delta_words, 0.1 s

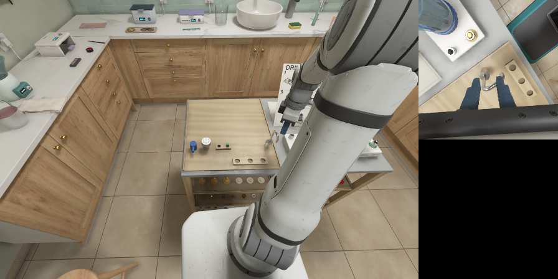R 297 527 457, 4 100 -2, -50 0 -87, 26. Base. Camera 702, 0 79 61, 100 0 0

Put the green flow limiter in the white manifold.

R left 42 away 5 cw 10 B500500500
